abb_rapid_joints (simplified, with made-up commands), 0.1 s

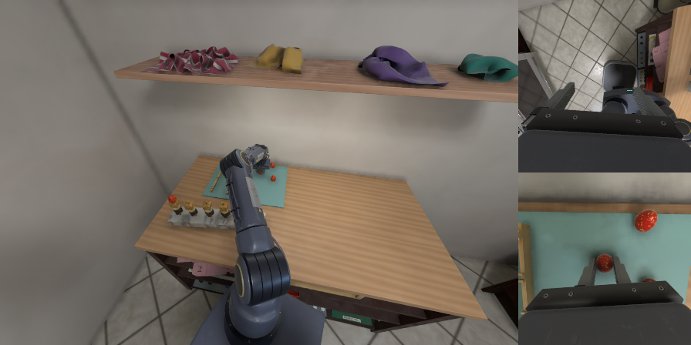R joints 44 63 -54 50 51 45 -17, 349 -799 830, 13 -31 -94, -93 -37 0, 31. L joints -12 3 6 77 -20 105 13, 370 245 1285, 0 0 -100, 0 -100 0, 110. Torso joints 557. Base. Head -64 43. Camera 8 -76 1576, 32 -65 -69, -90 -44 0
T_ROB_R: MoveAbsJ [44.1,63.4,-54.1,49.6,50.7,44.8,-17.4], v10, fine, tool0;
T_ROB_R: g_MoveTo 30.9;
T_ROB_L: MoveAbsJ [-11.8,2.7,5.6,77.4,-20.0,105.3,13.0], v10, fine, tool0;
T_ROB_L: g_MoveTo 110.0;
Set_torso [557.0];
Set_base [0.0,0.0,0.0];
Set_head [-64.1,43.3];

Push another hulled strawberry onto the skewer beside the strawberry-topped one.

T_ROB_R: MoveAbsJ [42.1,61.7,-56.5,51.4,51.8,46.2,-18.0], v100, fine, tool0;
T_ROB_R: g_MoveTo 29.7;
T_ROB_L: MoveAbsJ [-11.8,2.6,5.5,77.6,-20.0,105.1,12.9], v10, fine, tool0;
Set_base [0.2,0.1,0.0];
